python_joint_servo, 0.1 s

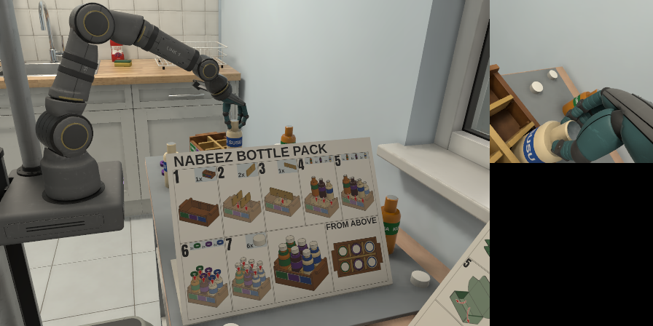R joints -32 15 -16 105 10 24 -8, 527 163 164, 1 0 -100, 95 31 1, 19, tips 14 22 104, 19 53 105, 4 53 105. Torso joints 487. Base. Camera 219 -988 540, 26 88 -39, 96 -28 2
arm.servo_j([-0.550, 0.259, -0.273, 1.828, 0.173, 0.411, -0.136])
arm.gripper.move(0.019)
arm.move_thumb(0.014, 0.022, 0.104)
arm.move_index(0.019, 0.053, 0.105)
arm.move_middle(0.004, 0.053, 0.105)
torso.move(0.487)
base.move(0.000, 0.000, 0.000)

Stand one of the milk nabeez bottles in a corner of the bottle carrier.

arm.servo_j([-0.543, 0.276, -0.263, 1.843, 0.184, 0.379, -0.145])
arm.gripper.move(0.004)
arm.move_thumb(0.016, 0.041, 0.098)
arm.move_index(0.017, 0.041, 0.101)
arm.move_middle(0.004, 0.046, 0.102)
